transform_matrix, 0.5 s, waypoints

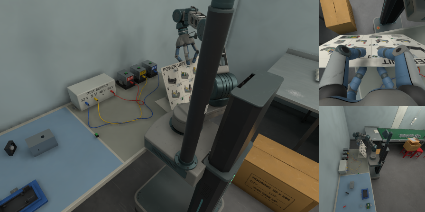R 316 -341 256, -42 8 -90, 76 58 -30, 46, tips 0 -33 158, 32 0 158, 0 32 158, -33 0 157. Base. Camera -248 555 735, 51 -59 -63, -73 -68 5
matrix: -0.498 0.758 -0.422 0.316 0.813 0.577 0.078 -0.341 0.302 -0.304 -0.903 0.256; gripper: 0.046; thumb: 0.000 -0.033 0.158; index: 0.032 0.000 0.158; middle: 0.000 0.032 0.158; ring: -0.033 0.000 0.157
base: 0.000 0.000 0.000

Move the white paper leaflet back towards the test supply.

matrix: -0.494 0.754 -0.433 0.313 0.812 0.578 0.079 -0.341 0.310 -0.312 -0.898 0.251; gripper: 0.038; thumb: 0.000 -0.027 0.158; index: 0.027 0.000 0.158; middle: 0.000 0.027 0.158; ring: -0.029 0.000 0.157
